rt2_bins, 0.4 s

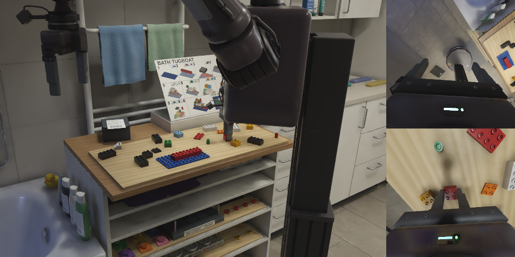R 184 -548 35, 0 0 -100, 49 -87 1, 30. L 470 208 424, 0 0 -100, 0 -100 0, 110. Base. Camera 29 937 618, 19 -92 -35, -98 -21 1

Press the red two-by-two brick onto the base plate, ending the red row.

0 151 162 156 128 128 137 255 128 128 128 128 128 128 0 128 128 128
